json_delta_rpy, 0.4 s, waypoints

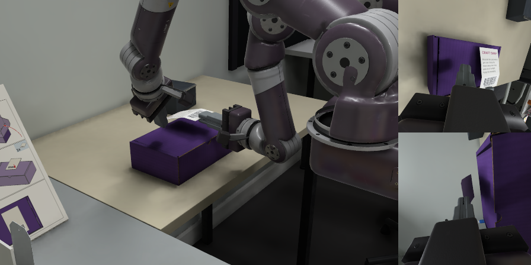R 509 -33 121, 100 -8 1, 1 0 -100, 0. L 569 62 128, 29 -50 -81, -3 -85 52, 0. Base. Camera -154 782 543, 59 -70 -40, -77 -64 -1

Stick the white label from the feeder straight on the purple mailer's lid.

{"right": {"position": {"x": -7.6, "y": 5.0, "z": -6.9}, "rotation": {"roll": 0.0, "pitch": 4.7, "yaw": -0.5}}, "left": {"position": {"x": 18.1, "y": -38.1, "z": -5.6}, "rotation": {"roll": 0.0, "pitch": 0.3, "yaw": -0.9}}}
